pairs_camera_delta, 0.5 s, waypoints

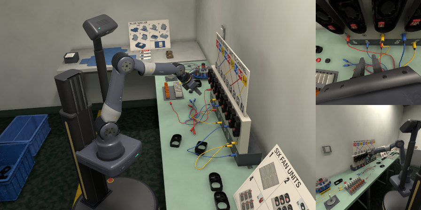R 247 -79 1733, 61 55 56, 35 45 -82, 23. Base. Camera 956, -6 -87 -49

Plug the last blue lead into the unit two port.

position x=-37 y=-40 z=+60 rotation rx=-1.2 ry=-28.4 rz=-17.6 | base forward=+0 left=+0 turn_left=+0.0
